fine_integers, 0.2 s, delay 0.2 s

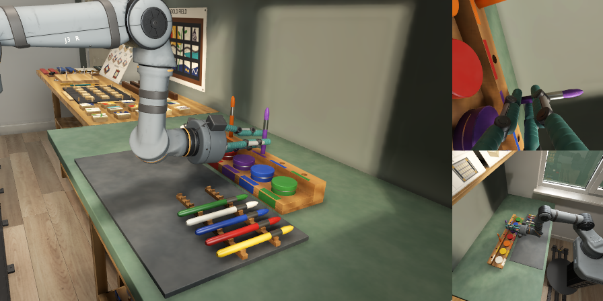R 740 -93 886, 99 -2 -11, 10 50 86, 19. Base. Camera 183 -732 1158, 54 77 -34, 83 -56 5
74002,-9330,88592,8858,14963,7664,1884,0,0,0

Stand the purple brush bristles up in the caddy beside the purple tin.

73998,-9327,88600,8857,14964,7664,3004,4,4,0
